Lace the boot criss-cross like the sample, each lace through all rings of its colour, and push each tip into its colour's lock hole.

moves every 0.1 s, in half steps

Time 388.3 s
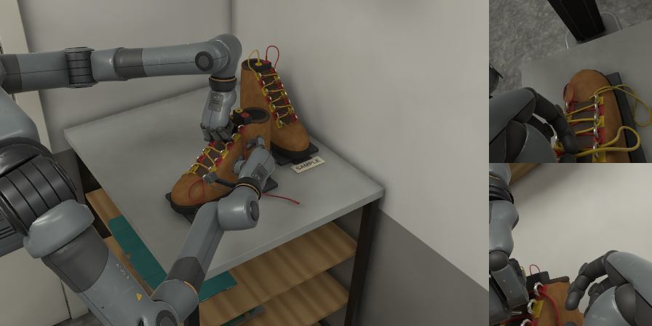C535 R501696537472533590574447542004t517532608i525560609m506544575r487540567e459695403 L488690550529588537541453578000t516462607i524448609m506456567r487460561e402651560

R500500500500500502500 L503504503499504496500
L503504503499504496500
L503502505499502496500
R500498500 L503498505
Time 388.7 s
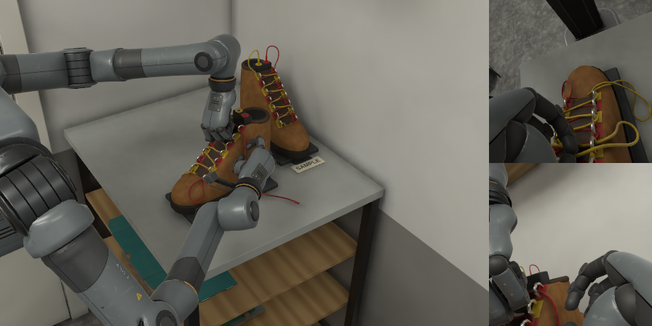C535 R501696537472533590574448542004t517532608i525560609m506544575r487540567e459695403 L489691551532588536541453578000t516462607i524448609m506456567r487460561e401652561

L505496505
L507494504
R500500500498500500500 L507494504
L507496504
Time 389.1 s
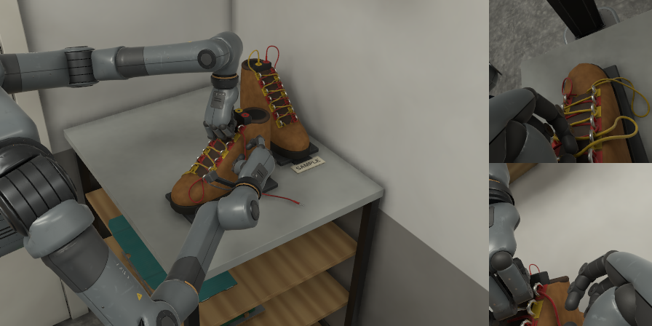C535 R501696537472534590574448543004t517532608i525560609m506544575r487540567e459695403 L490689552532588536541453578000t516462607i524448609m506456567r487460561e402651560

L505500505
L502502501
L501502498
L503500495
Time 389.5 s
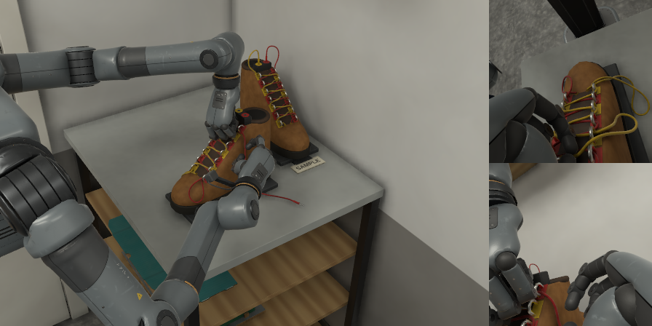C535 R501696537472534590574448543004t517532608i525560609m506544575r487540567e459695403 L491690552532588536541453578000t516462607i524448609m506456567r487460561e403651559

L504500493
R502498500 L506500492
L506500492
R500500500499498502500 L506500492
